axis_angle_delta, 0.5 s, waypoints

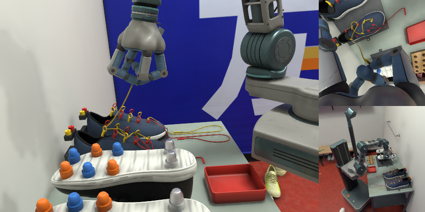R 358 376 269, 12 16 -98, -94 34 -6, 84, tips 0 -126 136, 8 0 130, 0 -24 98, -8 0 129. Base. Camera -122 708 433, 72 -60 -34, -66 -75 -7

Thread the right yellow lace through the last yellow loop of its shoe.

position: -3.2 -3.5 -0.7; rotation: -0.17 -0.11 0.98 38.4; gripper: 8.4; thumb: 0.0 0.0 0.0; index: -0.6 0.0 -0.6; middle: 0.0 0.0 0.0; ring: 0.7 0.0 -0.6
base: 0.0 0.0 0.0
